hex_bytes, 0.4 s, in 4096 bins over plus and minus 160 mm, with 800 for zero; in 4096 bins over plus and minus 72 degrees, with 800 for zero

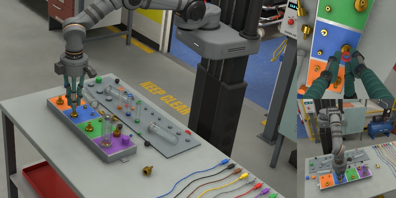R -198 899 1493, 1 100 0, 13 0 -99, 23. Base. Camera 990, 5 50 87, 100 -9 0

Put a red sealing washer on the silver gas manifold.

81080C8807FD7F7800D72800800800
